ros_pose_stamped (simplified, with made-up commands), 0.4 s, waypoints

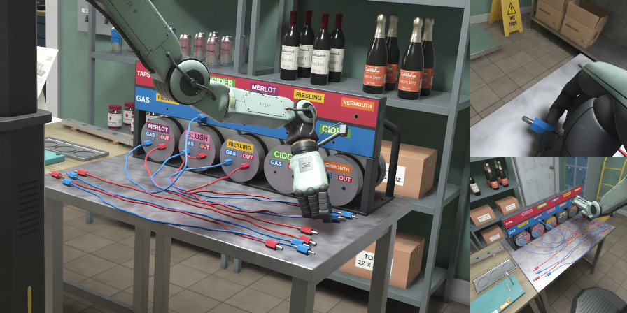R 548 -383 20, 20 -29 -94, -92 -38 -8, 2, tips 22 39 128, 25 68 131, 8 53 84, -14 49 75. Base. Camera -860 -985 558, 82 51 -25, 54 -84 7
pose: {position: {x: 0.5475, y: -0.3828, z: 0.0203}, orientation: {x: 0.815, y: -0.552, z: 0.165, w: 0.065}}
gripper: {position: 0.0022}
thumb: {thumb_x: 0.0221, thumb_y: 0.0390, thumb_z: 0.1283}
index: {index_x: 0.0246, index_y: 0.0682, index_z: 0.1309}
middle: {middle_x: 0.0083, middle_y: 0.0526, middle_z: 0.0845}
ring: {ring_x: -0.0136, ring_y: 0.0490, ring_z: 0.0750}
base: {forward: 0.0000, left: 0.0000, turn_left: 0.000}

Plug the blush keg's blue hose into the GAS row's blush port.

pose: {position: {x: 0.5480, y: -0.3831, z: 0.0222}, orientation: {x: 0.815, y: -0.552, z: 0.165, w: 0.066}}
gripper: {position: 0.0000}
thumb: {thumb_x: 0.0230, thumb_y: 0.0470, thumb_z: 0.1256}
index: {index_x: 0.0254, index_y: 0.0599, index_z: 0.1269}
middle: {middle_x: 0.0083, middle_y: 0.0526, middle_z: 0.0791}
ring: {ring_x: -0.0136, ring_y: 0.0499, ring_z: 0.0700}
base: {forward: 0.0001, left: 0.0000, turn_left: 0.000}
